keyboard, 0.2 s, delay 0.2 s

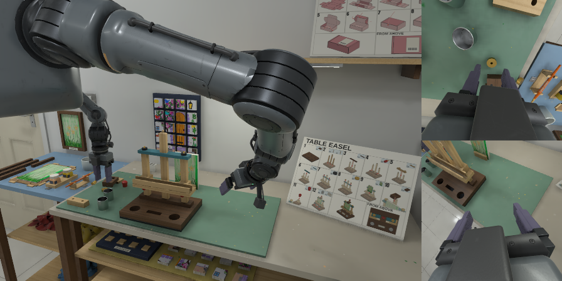R 87 401 819, -28 68 68, 92 0 39, 94. L -480 529 1166, 0 100 0, -94 0 34, 49. Base. Camera 605, 0 29 96, 100 0 0

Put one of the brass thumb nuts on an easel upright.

-
